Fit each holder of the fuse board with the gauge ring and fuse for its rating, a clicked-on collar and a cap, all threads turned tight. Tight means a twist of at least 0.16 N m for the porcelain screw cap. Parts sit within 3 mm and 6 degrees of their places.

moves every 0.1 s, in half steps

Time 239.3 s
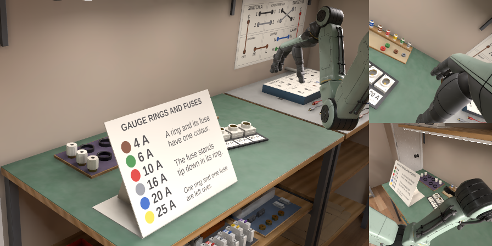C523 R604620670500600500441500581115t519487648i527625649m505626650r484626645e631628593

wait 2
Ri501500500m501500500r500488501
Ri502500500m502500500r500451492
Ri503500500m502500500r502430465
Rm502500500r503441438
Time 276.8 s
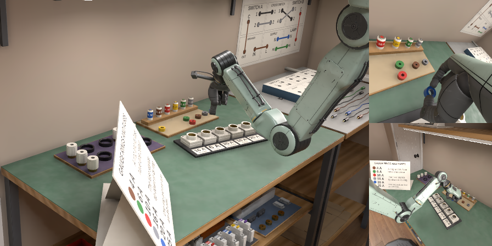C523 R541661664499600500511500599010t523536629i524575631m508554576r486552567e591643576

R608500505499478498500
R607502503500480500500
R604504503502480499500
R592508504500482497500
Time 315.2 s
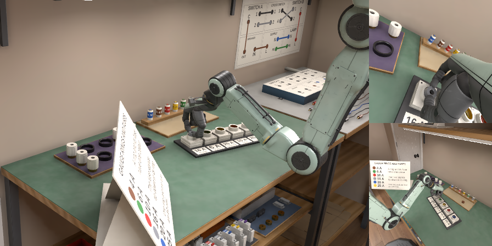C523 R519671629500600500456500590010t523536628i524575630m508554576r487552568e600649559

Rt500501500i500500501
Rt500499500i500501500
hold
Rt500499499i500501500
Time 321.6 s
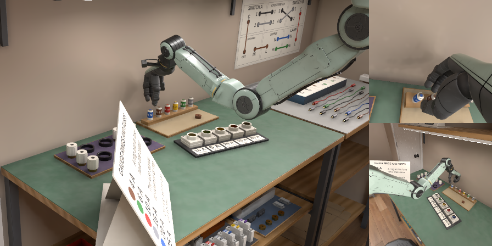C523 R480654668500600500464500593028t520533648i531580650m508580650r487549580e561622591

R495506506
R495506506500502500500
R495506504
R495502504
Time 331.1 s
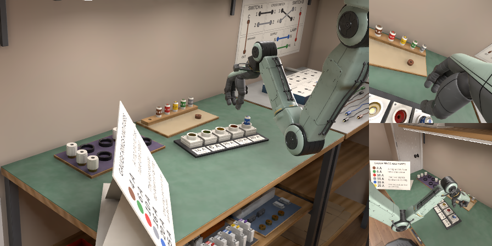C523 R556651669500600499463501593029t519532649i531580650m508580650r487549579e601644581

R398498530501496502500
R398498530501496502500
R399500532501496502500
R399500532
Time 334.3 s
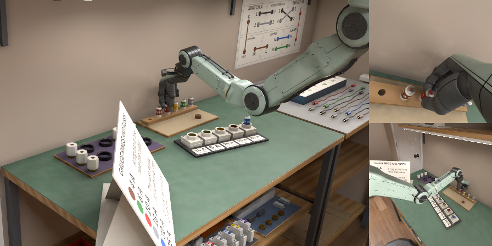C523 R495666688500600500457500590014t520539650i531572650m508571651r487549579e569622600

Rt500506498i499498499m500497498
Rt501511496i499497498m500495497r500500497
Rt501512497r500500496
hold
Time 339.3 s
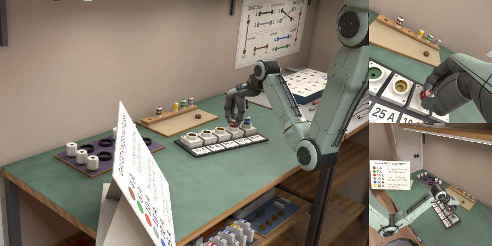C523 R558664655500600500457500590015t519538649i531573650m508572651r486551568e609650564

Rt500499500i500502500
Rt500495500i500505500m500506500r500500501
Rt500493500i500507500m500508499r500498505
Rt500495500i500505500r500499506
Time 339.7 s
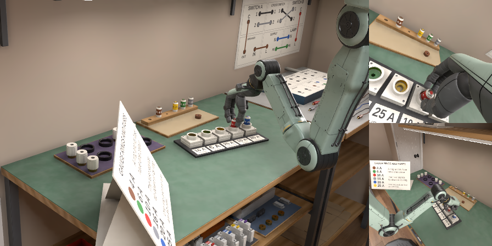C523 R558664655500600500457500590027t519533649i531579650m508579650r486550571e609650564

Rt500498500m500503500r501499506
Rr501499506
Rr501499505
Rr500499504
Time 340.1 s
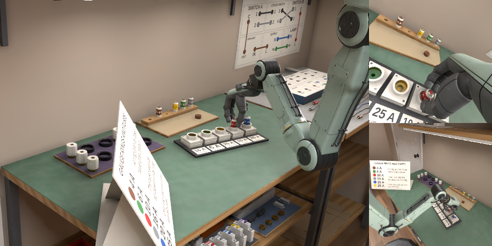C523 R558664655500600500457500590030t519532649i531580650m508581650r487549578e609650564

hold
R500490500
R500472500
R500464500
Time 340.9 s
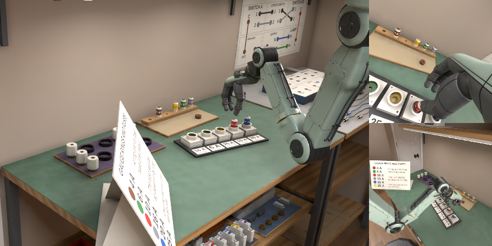C523 R554652659500600500456500590029t519532649i531580650m508581650r487548579e605648571

R429484555500496500500
R416498562500496500500
R413500564500496500500
R413498564
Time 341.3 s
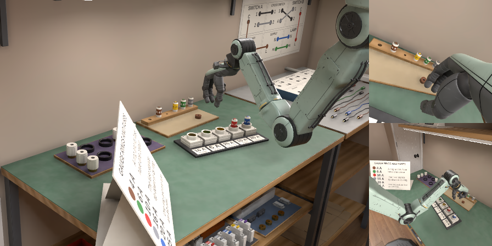C523 R536651672501600499453501588029t519532649i531580650m508581650r487548579e594641585

R413498564501496502500
R413500564
R413500564504496502500
R415502563504496502500
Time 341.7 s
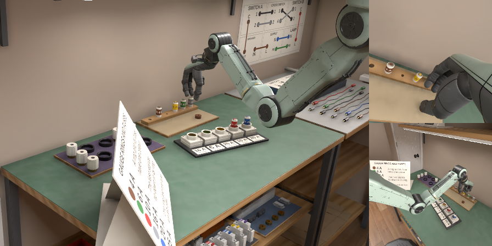C523 R519651685501600499451501587029t519532649i531580650m508581650r487548579e582630598

R418504560
R432510550501498502500
R455518533
R476520518504498502500
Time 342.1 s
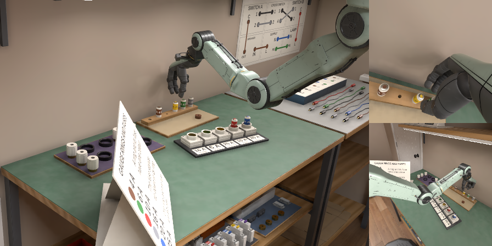C523 R503654696501600499449502586029t519532649i531580650m508581650r487548579e573619607

R490512507
hold
hold
R501516502
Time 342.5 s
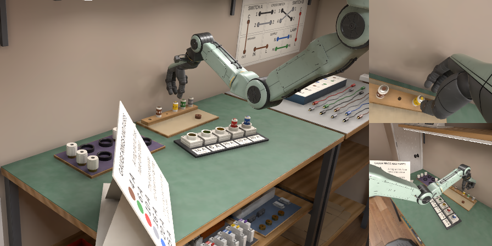C523 R503655697500600500449500586029t519532649i531580650m508581650r487548579e572619607

R501532502
R501542502
R500544500
R502536499
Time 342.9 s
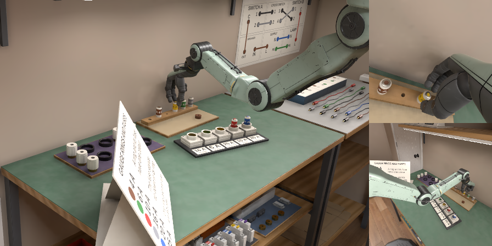C523 R503665697500600500449500586029t519532649i531580650m508581650r487548579e573620606

R502522499
R500508500
hold
hold
R500500500t500504500i500496500m500496500
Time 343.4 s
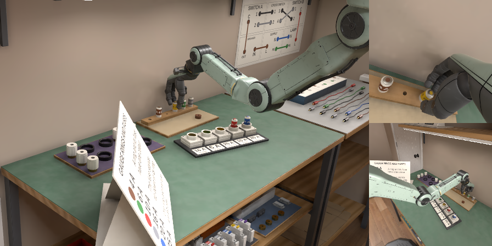C523 R503666697500600500449500586029t519532649i531580650m508581650r487548579e574621605

Rt500506500i500494500m500494500
Ri500494500
Rt500505500i500494500m500494500
Rt500505500i500494500m500494500
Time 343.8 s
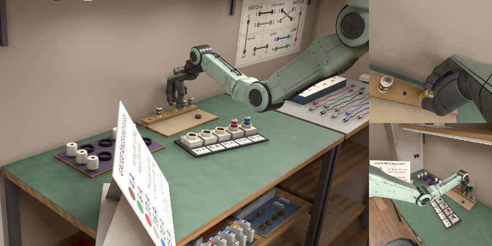C523 R503666697500600500449500586016t519538649i531573650m508573650r487548579e574621605

Rt500505500i500494500m500494500
Rt500502499i499498499m500499499
Rt501507498i499496498m500498498r500500499
Rt501512496i499495497m500496497r500500497
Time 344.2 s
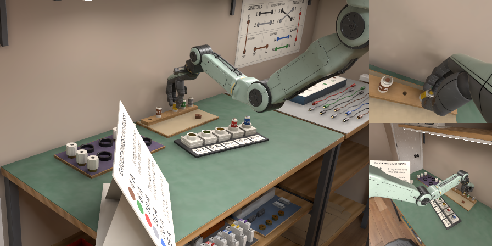C523 R503666697500600500449500586013t519539649i531571650m508571650r487549579e574621605

Rt502515496i499493498m500494498r500500496
Rm500494498
Rt501513496r500500497
Ri498492497r500500497
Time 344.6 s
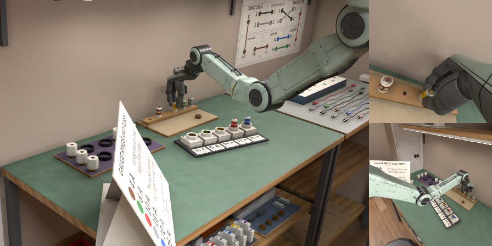C523 R503666697500600500449500586012t519540649i532571650m508571650r487549575e574621605

Rr500500497
R500492500r500501497
R500476500t502513496r500501497
R500468500
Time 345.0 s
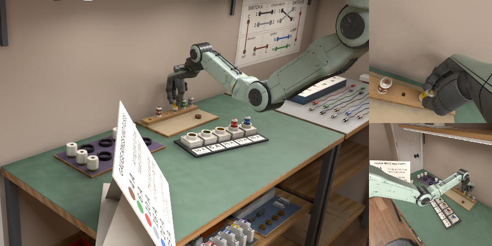C523 R503664697500600500449500586012t519540649i531571650m508571650r487549571e573621605

R500470500r500501497
R509470488
R523460471
R540460450r500502499
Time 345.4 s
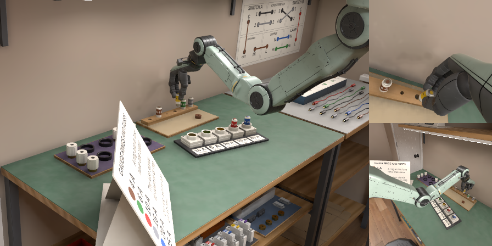C523 R506655693500600501449499586012t519540649i531571650m508571650r487550568e575623604

R554470435
R563482427
R565492423497500500500
R566498421
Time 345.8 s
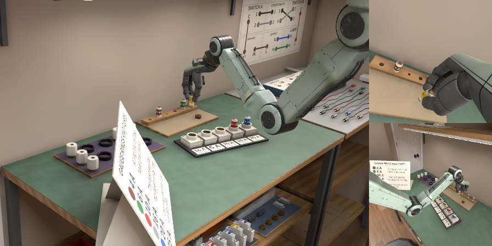C523 R520652676499600501449499586012t519540648i531571650m508571650r487552568e583634593

R568500420
R568502420
R568502420
R566504421
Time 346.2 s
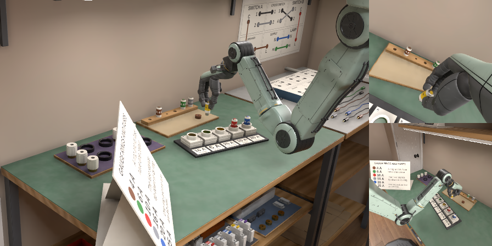C523 R535651659499600501449499586012t519540648i531571650m508571650r487552568e594643579

R564508425
R555512437
R535520457
R518520477
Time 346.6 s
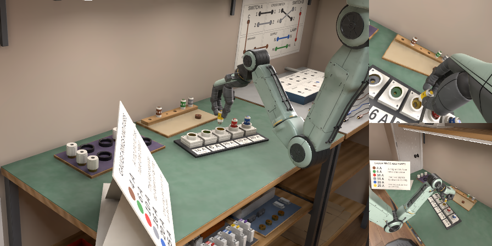C523 R545655647499600501449499586012t519540648i531571650m508571650r487552568e603648567

R507512492
hold
hold
hold
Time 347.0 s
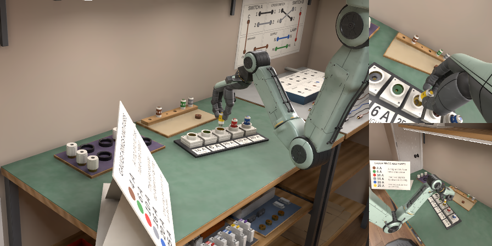C523 R545655646500600500449500586012t519540648i531571650m508571650r487552568e604649566

R502514499
R503528498
R503532498
R500528500
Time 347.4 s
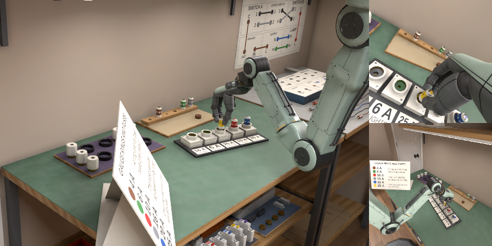C523 R546660646500600500449500586012t519540648i531571650m508571650r487552568e606649563

R500524500
R500518500
R500508500
hold
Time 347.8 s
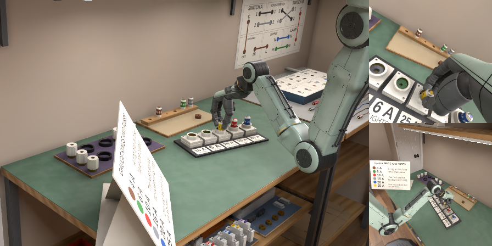C523 R546664646500600500449500586012t519540649i531571650m508571650r487552568e607650561

hold
Rt501506498i499496499m500497498
Rt500499500i500499500m500499500
Ri500501500m500501500
hold
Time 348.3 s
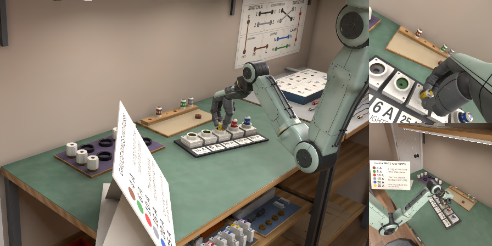C523 R546664646500600500449500586014t519538649i531572650m508571650r487552568e607650561

Rt500500499i500501500m500502500
Rt500499500i500502500m500502500
Rt500495500i500506500m500506500r500500501
Rt500493501i499509500m500508500r500498505
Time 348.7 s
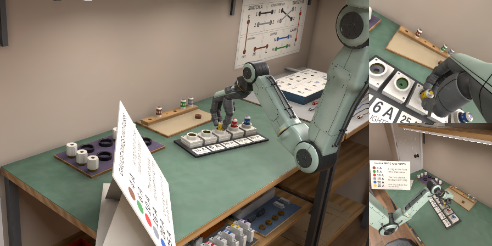C523 R546664646500600500449500586019t519537649i531575650m508574650r487552568e607650561

Rt500495500i499506500m500506500r500499506
Rt500498500r500499506
Rr500499506
Ri500499500r500498505
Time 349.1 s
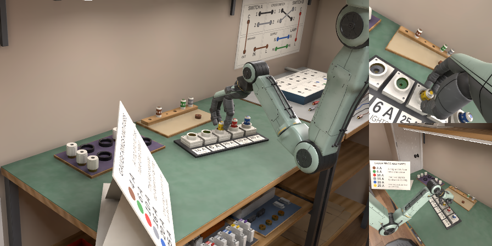C523 R546664646500600500449500586030t519532649i530581650m508580650r487550575e607650561

Rr500498504
hold
R500490500
R500474500r500500501
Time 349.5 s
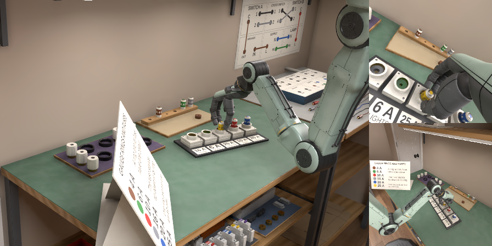C523 R546663646500600500449500586029t519532649i530580650m508580650r487548579e607650562

R498466501
R500472500
R492472513
R480462534500498500500
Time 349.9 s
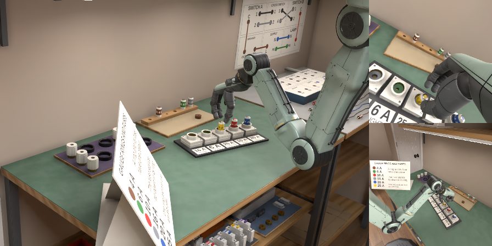C523 R545656647500600500449500586029t519532649i530580650m508580650r487548580e604649566

R465466558
R454482579500496500500
R448494591500496500500
R446498592500496500500
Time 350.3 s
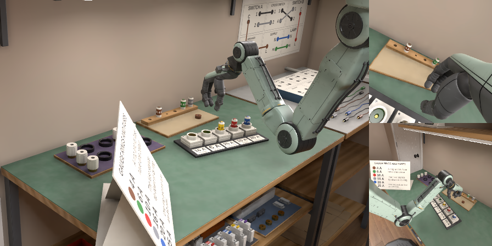C523 R535652664500600499446501584029t519532649i530580650m508580650r487548580e595643582

R446498592
R446500592503496500500
R446500592
R446500592502496503500
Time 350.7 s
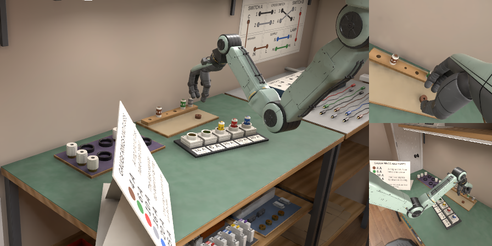C523 R523651684501600499444501583029t519532649i530580650m508580650r487548580e585632597

R449502590502496503500
R453506582503496500500
R459508570
R471516549
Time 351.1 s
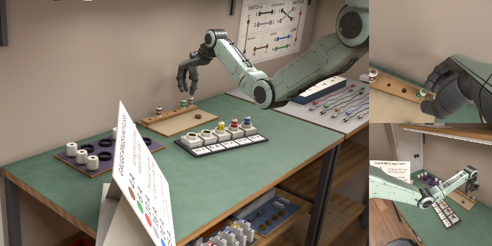C523 R513652702501600499442502581029t519532649i530580650m508580650r487548580e578618611

R483520527
R493514510
hold
hold
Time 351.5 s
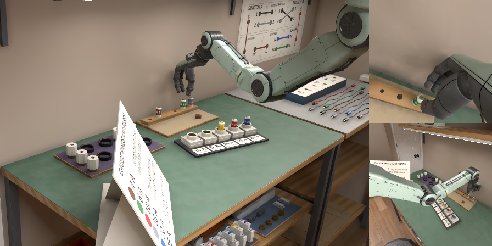C523 R511655706501600499442501581029t519532649i530580650m508580650r487548580e576616613

R500502500501498502500
hold
R500500500
R499504498
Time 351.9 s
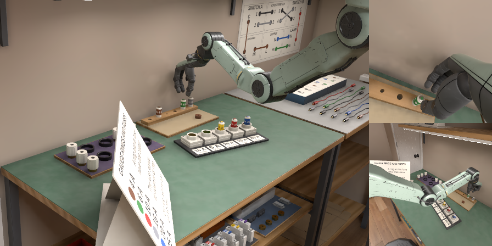C523 R511655706500600500441500581029t519532649i530580650m508580650r487548580e577616613

R499516498
R500532500
R500542500
R500542500
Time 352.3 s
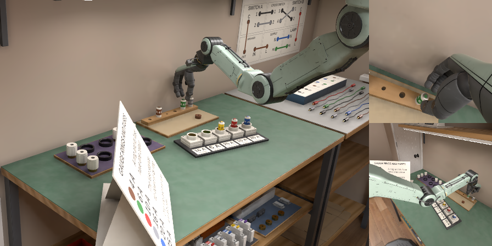C523 R511660706500600500441500581029t519532649i530580650m508580650r487548580e577617612

R500532500
R500520500
hold
hold
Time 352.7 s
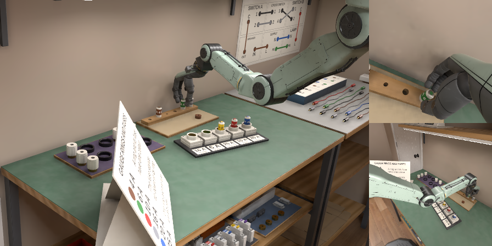C523 R511666706500600500441500581029t519532649i530580650m508580650r487548580e577617612

hold
hold
Rt500503500i500497500m500497500
Rt500505500i500494500m500495500
Rt500505500m500495500
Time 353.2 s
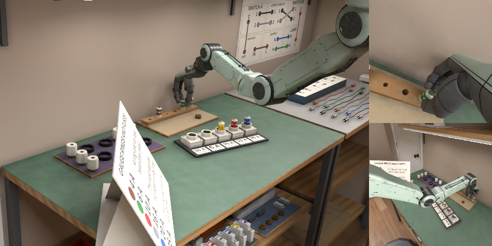C523 R511666706500600500441500581022t519535649i530576650m508577650r487548580e577618612

Rt500505500i500494500m500495500
Rt500504500i500494500m500495500
Rt500504500i500494500m500495500
Rt500499500i500499500m500495500
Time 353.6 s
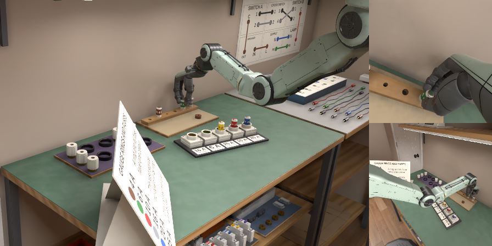C523 R511666706500600500441500581014t519538649i531570651m508572650r487548580e577618612

Rt501504499i500497499m500499499
Rt501510497i499495498m500498498r500500497
Rt501513497i499494498m500497498r500500496
Rt501510497i499495498
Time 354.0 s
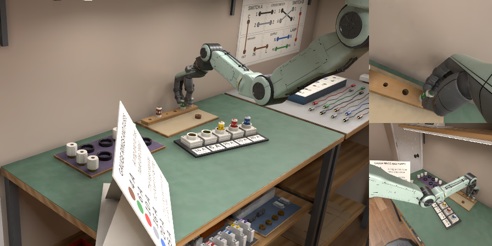C523 R511666706500600500441500581013t519539649i531570650m508572650r487548577e577618612

Rr500500496
hold
Ri499494498r500500497
Rt501510497m500495498r500501497
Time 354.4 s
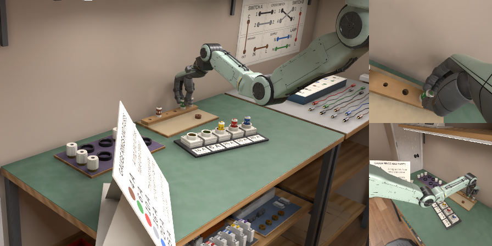C523 R511666706500600500441500581013t519539648i531570650m508572650r487549573e577618612

Rr500501497
R499494498r500501497
R499480498r500501497
R502468499
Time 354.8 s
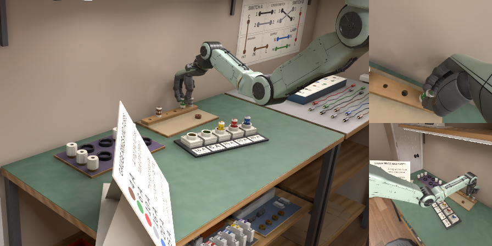C523 R510663706500600500441500581012t519539648i531570650m508572650r487550569e577617612

R502468499
R504470489r500502499
R511464464
R518460440
